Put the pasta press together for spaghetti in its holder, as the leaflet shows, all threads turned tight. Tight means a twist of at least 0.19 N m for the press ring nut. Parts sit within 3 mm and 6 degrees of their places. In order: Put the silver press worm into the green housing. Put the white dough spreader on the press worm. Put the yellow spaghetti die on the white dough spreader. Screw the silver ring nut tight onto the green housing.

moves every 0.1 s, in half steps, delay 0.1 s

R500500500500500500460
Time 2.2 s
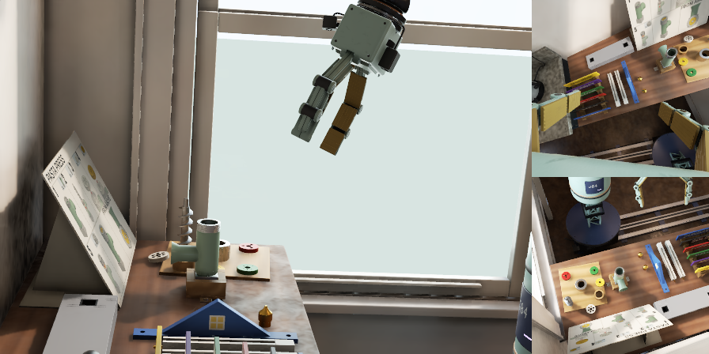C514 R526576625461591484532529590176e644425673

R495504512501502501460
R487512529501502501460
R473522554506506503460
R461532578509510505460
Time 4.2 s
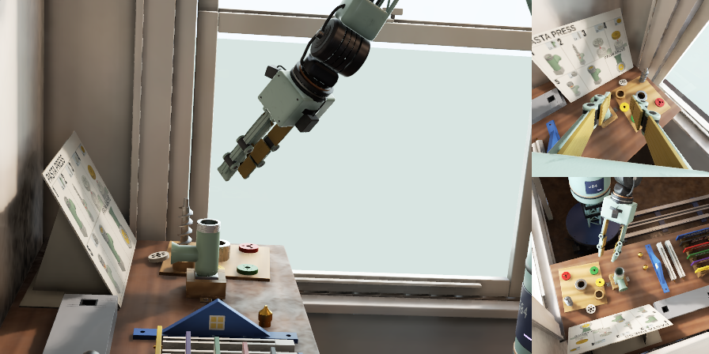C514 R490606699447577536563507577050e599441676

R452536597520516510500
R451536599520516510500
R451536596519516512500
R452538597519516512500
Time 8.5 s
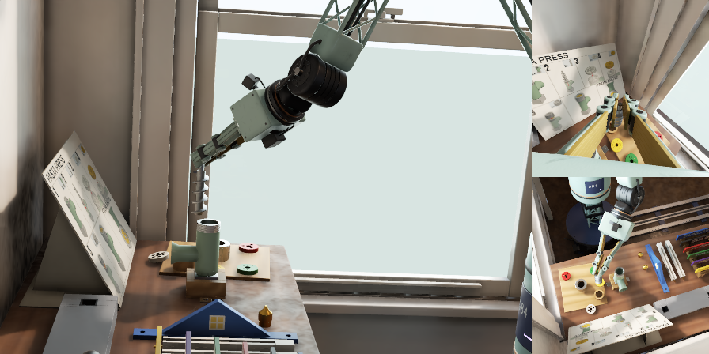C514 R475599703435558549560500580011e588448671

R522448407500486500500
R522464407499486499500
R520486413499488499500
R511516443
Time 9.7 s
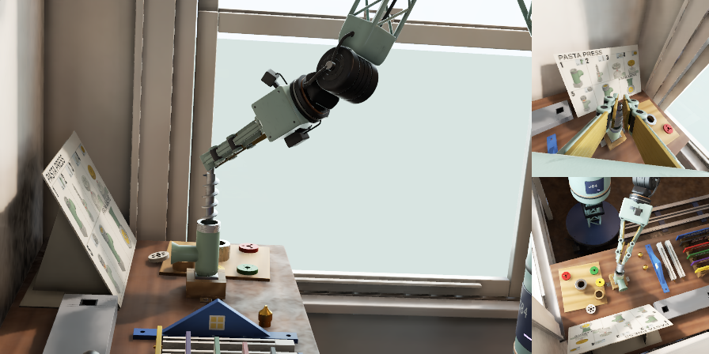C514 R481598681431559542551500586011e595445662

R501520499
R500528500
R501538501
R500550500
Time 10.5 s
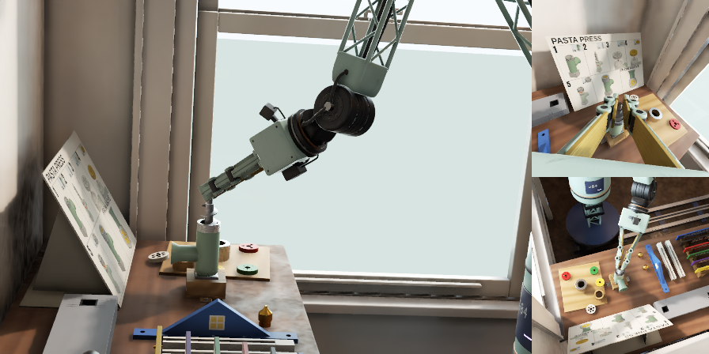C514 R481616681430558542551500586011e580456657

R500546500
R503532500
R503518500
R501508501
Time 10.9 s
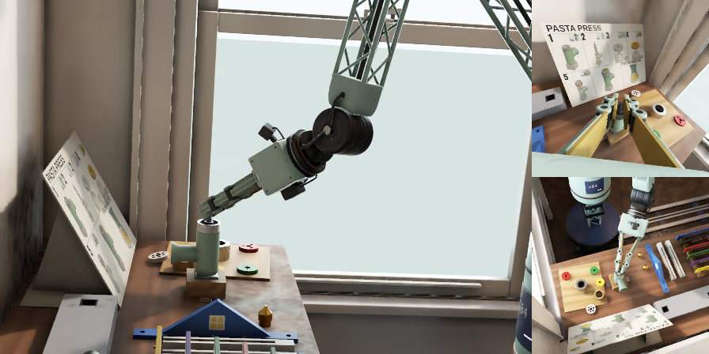C514 R481623681430558542551500586011e574461656

hold
hold
R500502500500500500540
R500502500500500500540
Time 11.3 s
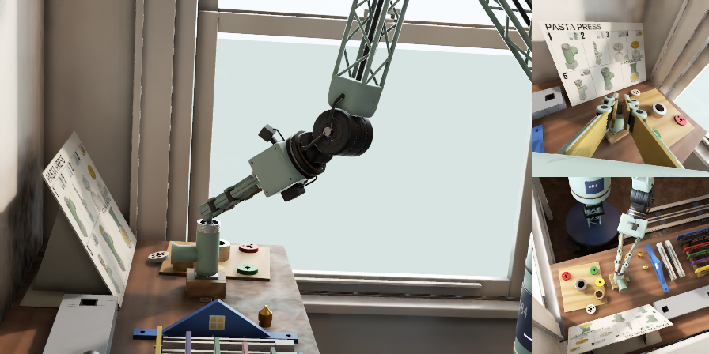C514 R481623681430558542551500586011e574461656

R500502500500500500540
R500502500500500500540
R499500499500500500540
R500500500500500500530
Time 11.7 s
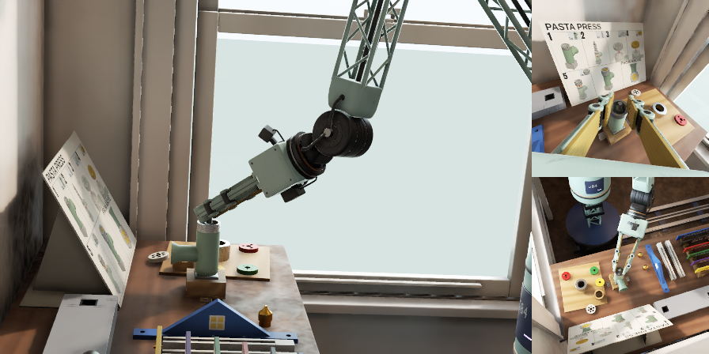C514 R481623681430558542551500586048e574461656

hold
R500500500
hold
hold
hold
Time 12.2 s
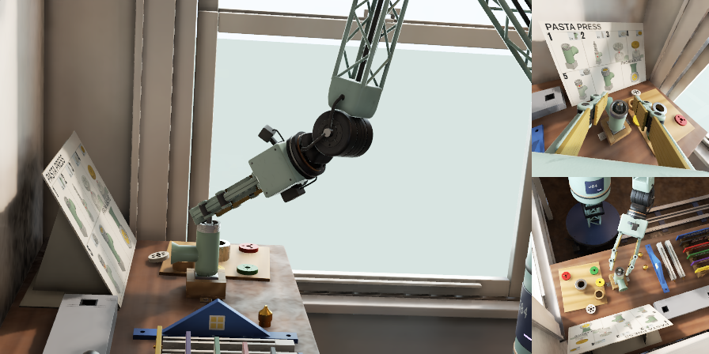C514 R481623681430558542551500586064e574461656

hold
R506484497
R507470501
R496468526498496496500
R473486557498494490500
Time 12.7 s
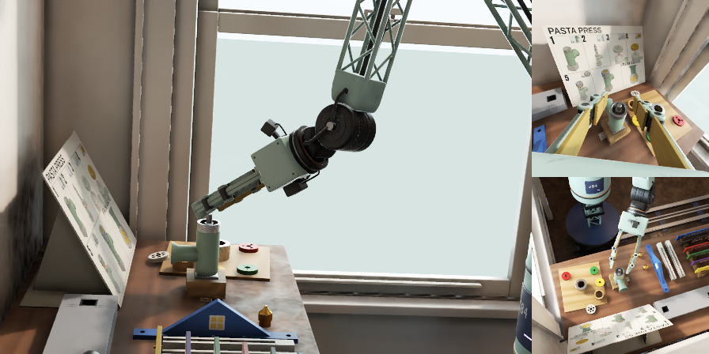C514 R482619682430559541550499586064e577457658

R454508577497490486500
R449520580495486485500
R446528583495484482500
R446528583495484482500
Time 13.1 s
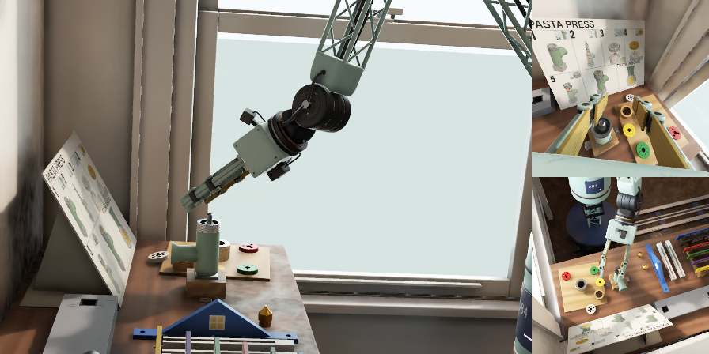C514 R472622699435567534543496590064e574457675

R446530580495484482500
R447536579495484482500
R450550573495484482500
R455562564495484485500
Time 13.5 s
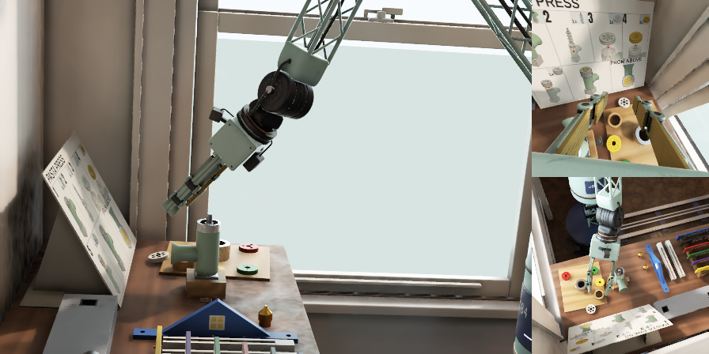C514 R460630714442577525532493594064e568462690

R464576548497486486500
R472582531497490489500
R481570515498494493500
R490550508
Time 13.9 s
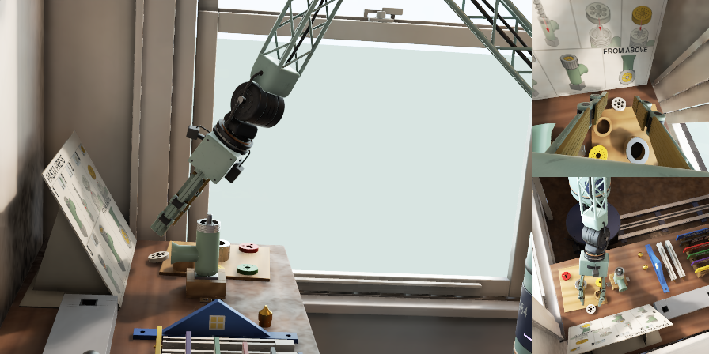C514 R454646722447583519524493597064e557473699

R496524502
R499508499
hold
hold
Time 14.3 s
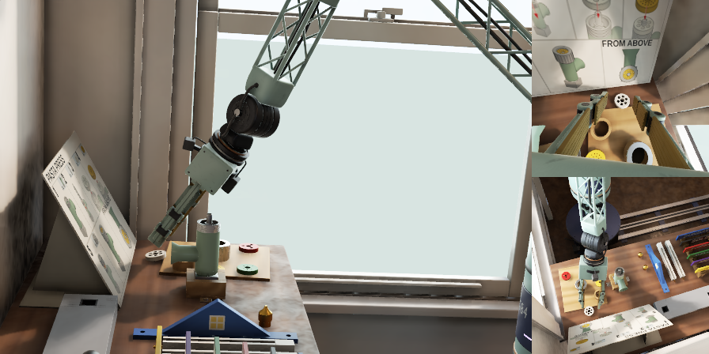C514 R454649722447583519524493597064e555476700

hold
hold
R504484498500500500492
R508468500500500503500
R509462505502506510500
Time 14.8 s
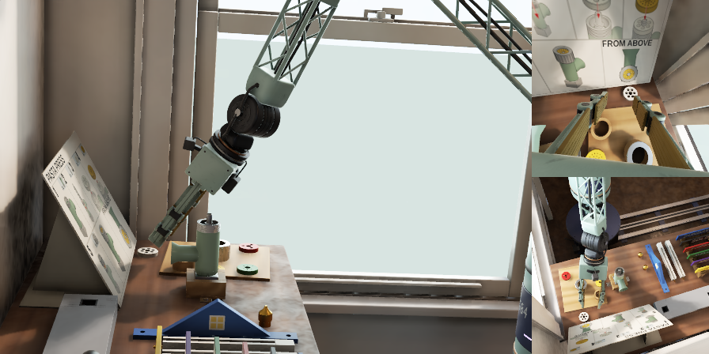C514 R454647722447582519524493597064e557473699

R503476514504514517500
R495500517505520524500
R491514519506522527500
R487522518507522528500
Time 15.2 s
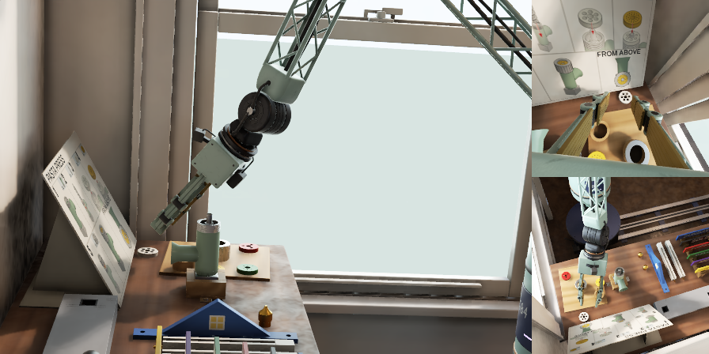C514 R455643725439575526534495594056e556475697

R488522516508522527500
R491522513507520525500
R489524512507518522500
R486526512505512515500
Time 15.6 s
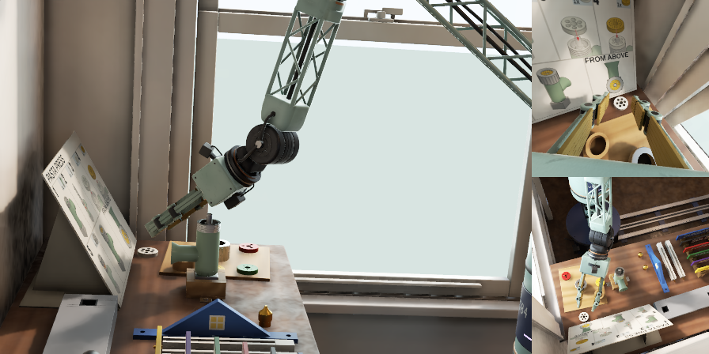C514 R452648728431562538548499588056e547485693

R485528511505508507500
R489520509503504503500
hold
hold
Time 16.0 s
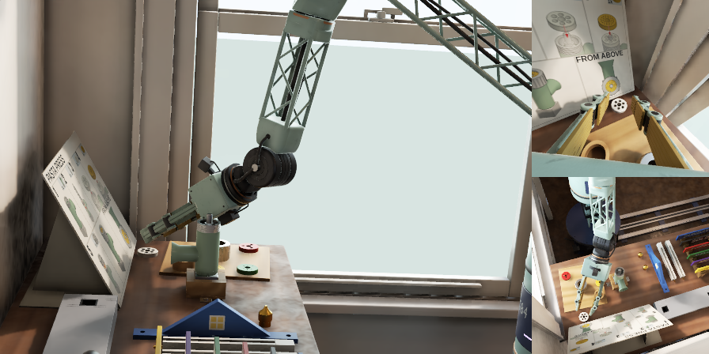C514 R450652730430558542552500585056e543490692

hold
R494510503
R489520509
R482532514
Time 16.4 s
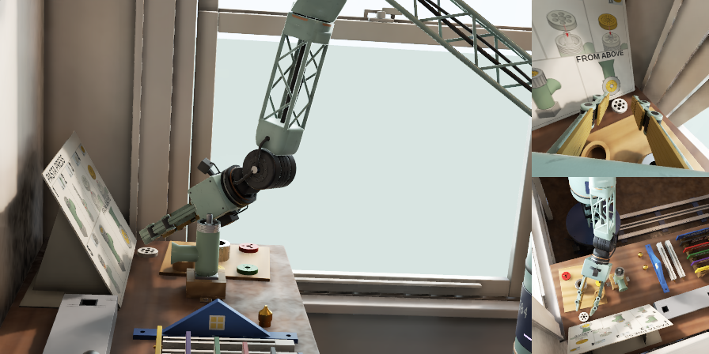C514 R449653730430557543552500585056e541492693

R482536514
R482534511
R485526508
R493514505
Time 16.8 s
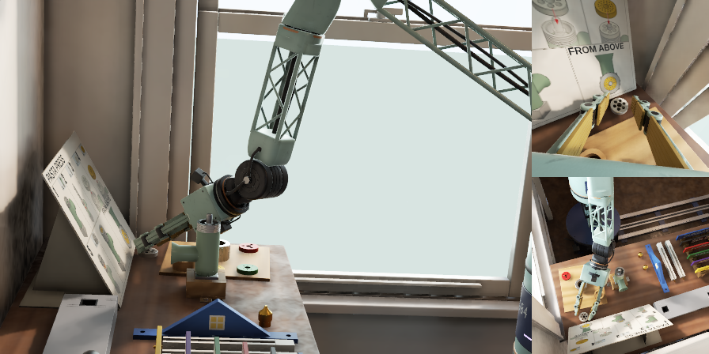C514 R445660733430558543552500585056e537499695

hold
hold
R500500500500500500460
R500500500500500500460
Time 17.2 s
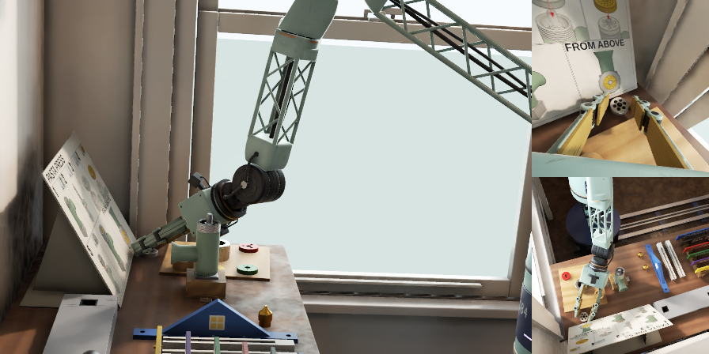C514 R445661733430557543552500585056e537499695

R500500500500500500460
R500500500500500500460
R500500500500500500490
R500500500500500500490
R500500500500500500490
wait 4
R500480500
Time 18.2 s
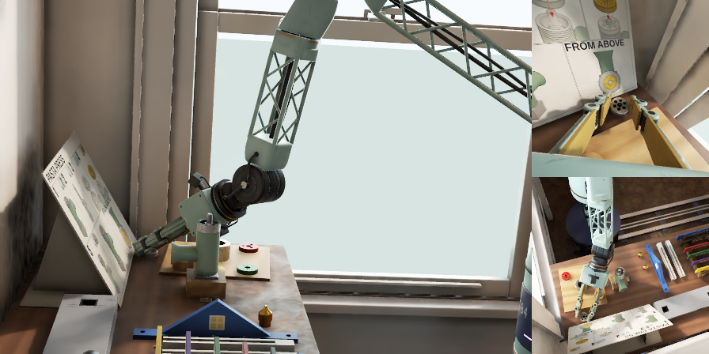C514 R445661733430557543552500585046e537499695

R500456497
R507424490500498500500
R515408481
R527402465500498500500
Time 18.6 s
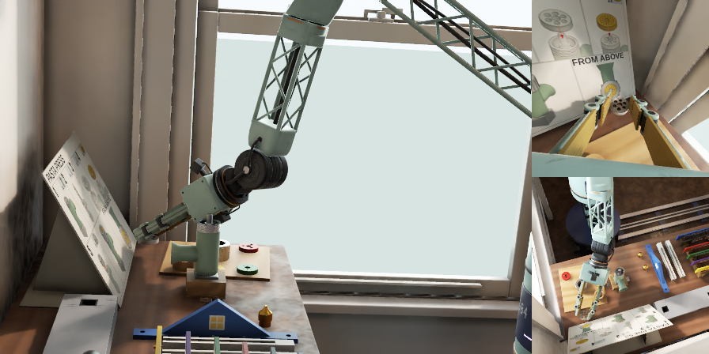C514 R446648731429557542551500586046e545488694

R536410449500498500500
R544426434500498500500
R553440424501496499500
R557450417501496499500
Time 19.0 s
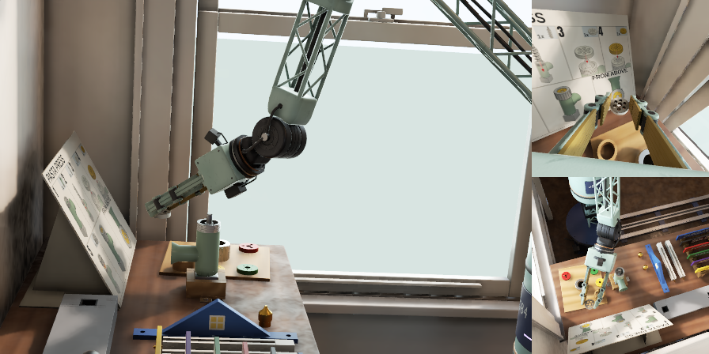C514 R455631719428557540549500587046e557473685

R558456415
R558458415499498499500
R558458415499496499500
R560458414
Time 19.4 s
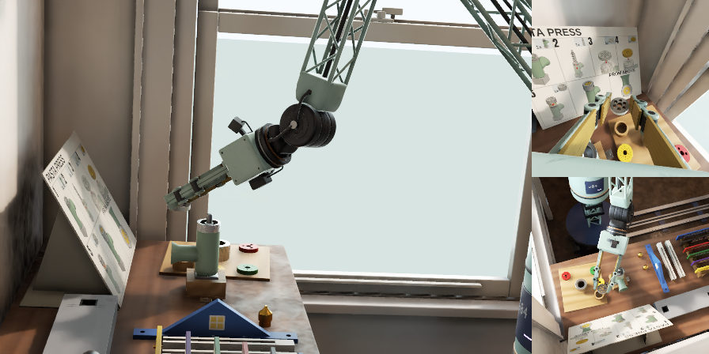C514 R467622701427557538547501589046e568463674

R558460415501496499500
R557464417
R552472425
R536498449499498499500
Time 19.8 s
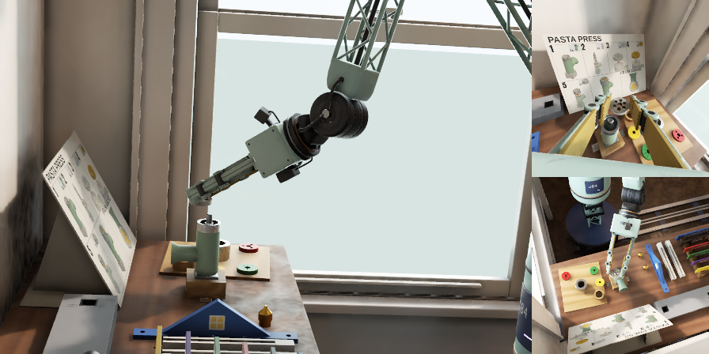C514 R479614684426557537545500589046e580455663

R519522474
R502526491
hold
hold
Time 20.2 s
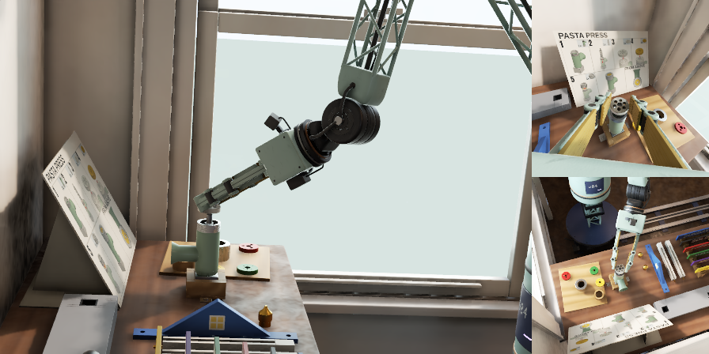C514 R482617681426557536544500590046e578456660

R500500500
R500502500
R501504501
R501508501
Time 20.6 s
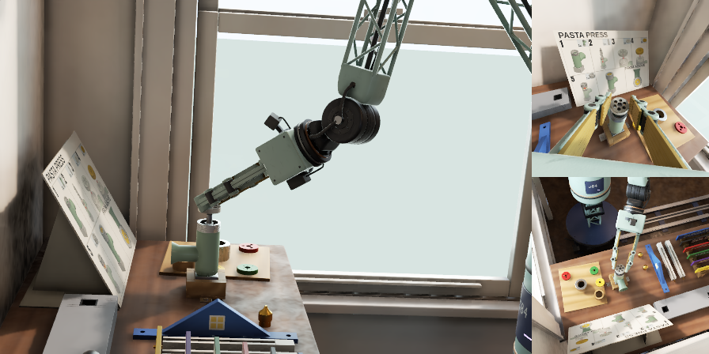C514 R482618681426558536544500590046e578456660

R501512501
R500512500
R499512501
R500512500
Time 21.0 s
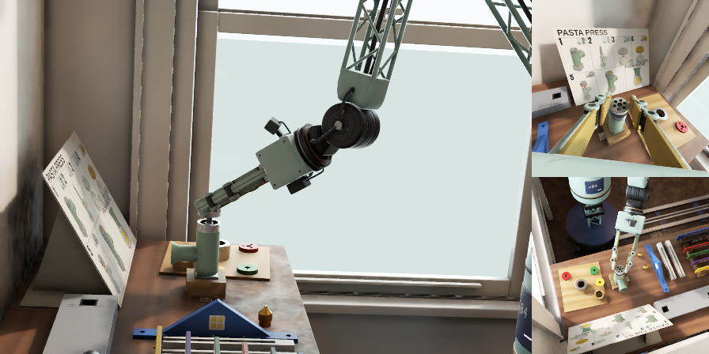C514 R482620681426557536544500590046e576458659

R499514499
R499514499
R500512500
R500510500
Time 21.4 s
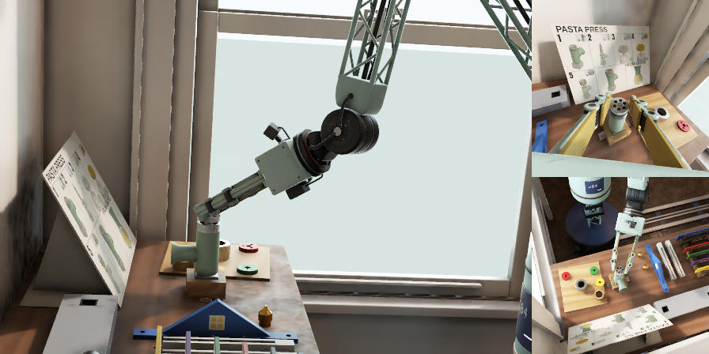C514 R482623681426557536544500590046e574460659

R500506500
hold
hold
R500502500500500500518
hold
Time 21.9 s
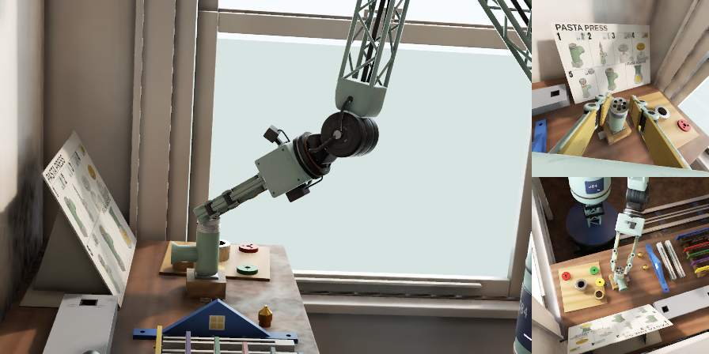C514 R482623681426557536544500590046e573461658

hold
hold
hold
hold
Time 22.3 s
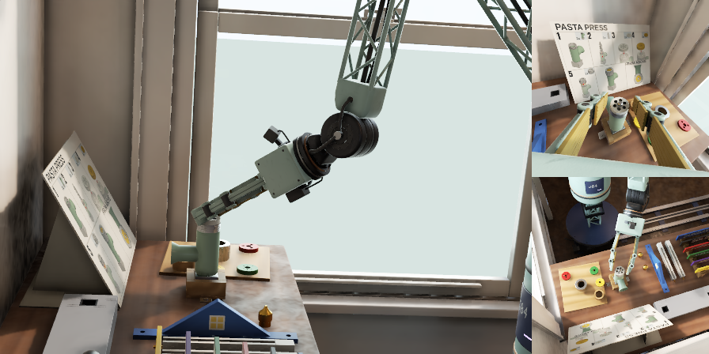C514 R482624681426557536544500590064e573461658

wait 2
R504482498499500501492
R510462501
R517446510507498493500
R518446525513494480500
R516462539513494471500
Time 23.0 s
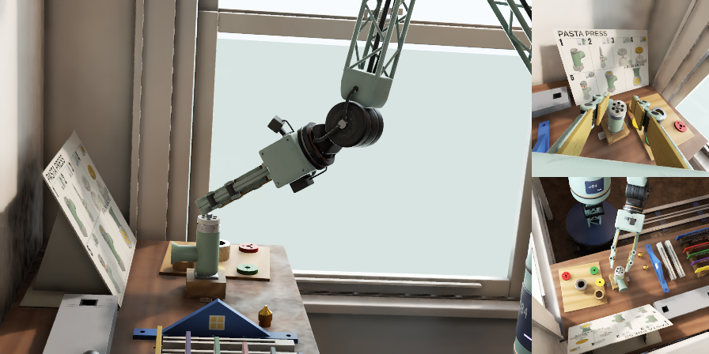C514 R484616682428558537543496590056e583453662

R515482549510494466500
R509504549505492464500
R508512548500488465500
R506516546496486469500
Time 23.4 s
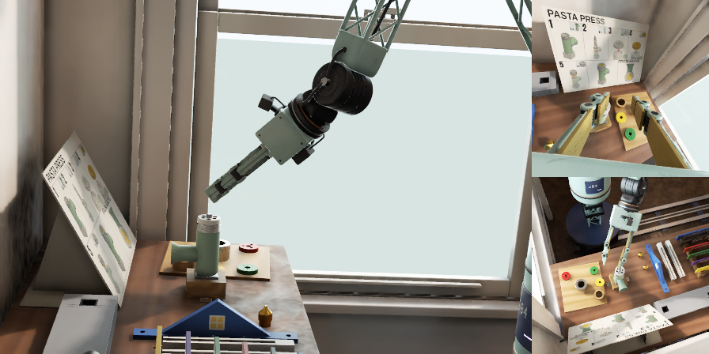C514 R487613692441572537535481592056e590447672

R505520542493484472500
R503522538490482475500
R504524534488480478500
R501526531486478482500
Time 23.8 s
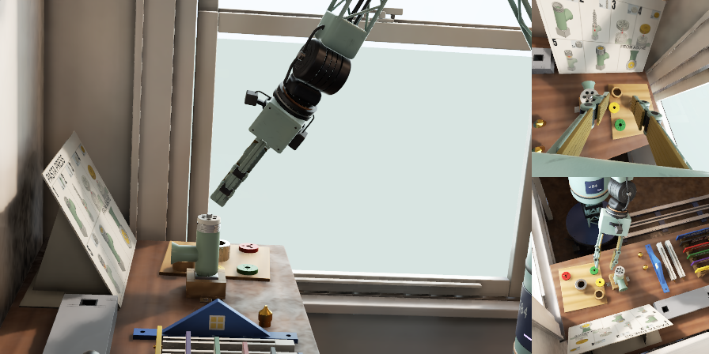C514 R488617700452584527520481596056e590446682

R501530525485476489500
R501532523485476492500
R506528517487480494500
R502520510490486496500
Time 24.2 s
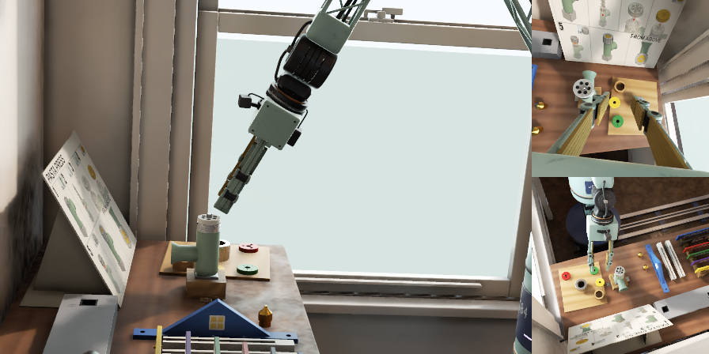C514 R488624705456589511502489599056e587448693

R500516506493490499500
R495514506496490502500
R496516507496490502500
R500518506494490503500
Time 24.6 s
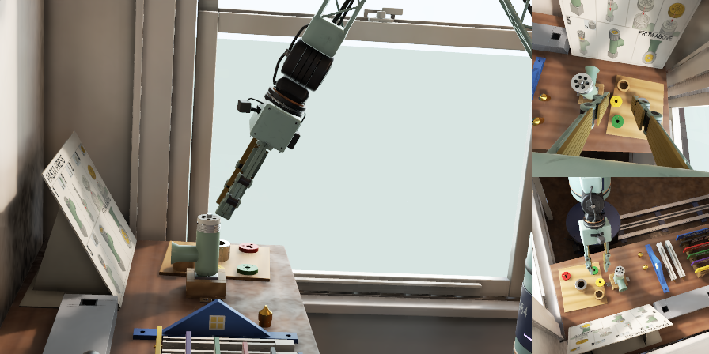C514 R487627707457590503494494600056e585450697

R502524504493486505500
R500530503493482507500
R497538503492480509500
R496546502491478510500
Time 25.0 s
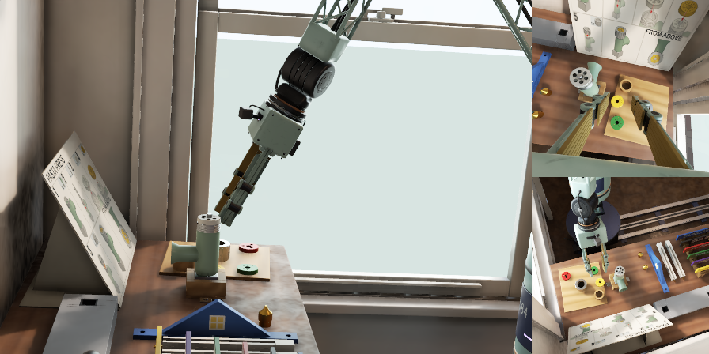C514 R488632707454589494484498599056e580454703

R496552502494476513500
R496556499496478513500
R496554499498484509500
R499544499499492504500
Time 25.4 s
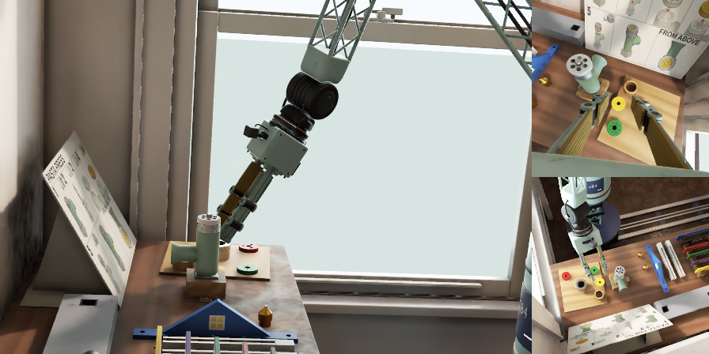C514 R487643707449585484469500595056e571463712

R500524500
hold
hold
R494512497
